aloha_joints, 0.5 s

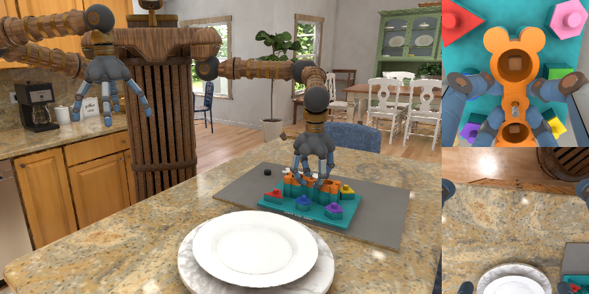R joints 48 105 -75 117 110 -95 -17, 569 -146 352, 0 0 -100, 0 100 0, 195, tips 0 -110 179, 109 0 179, 0 109 179, -109 0 179. L joints 64 89 -97 90 87 -85 26, 696 497 101, -4 4 -100, -100 1 4, 39, tips 0 29 178, 30 -1 178, 1 -29 178, -28 1 178. Torso joints 401. Base. Camera 1589 2 543, -93 18 -31, 20 98 -3
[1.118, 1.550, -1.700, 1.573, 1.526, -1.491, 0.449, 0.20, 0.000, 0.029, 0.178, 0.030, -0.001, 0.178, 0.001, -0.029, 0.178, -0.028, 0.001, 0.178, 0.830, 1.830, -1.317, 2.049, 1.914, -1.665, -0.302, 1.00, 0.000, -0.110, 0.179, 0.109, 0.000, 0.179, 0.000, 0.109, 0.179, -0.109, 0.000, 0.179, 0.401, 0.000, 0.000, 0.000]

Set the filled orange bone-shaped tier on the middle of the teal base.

[1.118, 1.548, -1.700, 1.571, 1.525, -1.490, 0.448, 0.23, 0.000, 0.032, 0.179, 0.033, -0.001, 0.178, 0.001, -0.033, 0.179, -0.031, 0.001, 0.179, 0.829, 1.830, -1.317, 2.048, 1.914, -1.666, -0.302, 1.00, 0.000, -0.110, 0.179, 0.109, 0.000, 0.179, 0.000, 0.109, 0.179, -0.109, 0.000, 0.179, 0.401, 0.000, 0.000, 0.000]
